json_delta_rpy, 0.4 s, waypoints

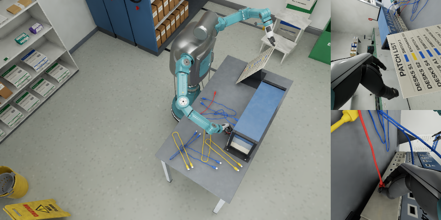R 595 -402 852, 70 3 -71, -3 100 0, 0, tips 19 37 124, 17 60 125, 7 45 62. L 536 326 1182, 50 27 -82, -48 88 0, 46, tips 15 -5 124, 15 -88 126, 6 -44 74. Base. Camera 740 -1249 2526, -36 39 -85, 82 57 -9

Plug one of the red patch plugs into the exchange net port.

{"right": {"position": {"x": 0.4, "y": -1.1, "z": 1.3}, "rotation": {"roll": 0.0, "pitch": -0.8, "yaw": -0.7}, "thumb": {"thumb_x": 0.0, "thumb_y": -1.0, "thumb_z": 0.0}, "index": {"index_x": 0.0, "index_y": 1.2, "index_z": 0.1}, "middle": {"middle_x": 0.0, "middle_y": 0.0, "middle_z": -0.1}}, "left": {"position": {"x": 2.6, "y": -0.2, "z": -1.4}, "rotation": {"roll": 0.0, "pitch": 0.1, "yaw": 0.0}, "index": {"index_x": 0.3, "index_y": 0.6, "index_z": 0.2}, "middle": {"middle_x": 0.0, "middle_y": 0.0, "middle_z": 0.1}}, "base": {"forward": 0.4, "left": 0.0, "turn_left": 0.1}}
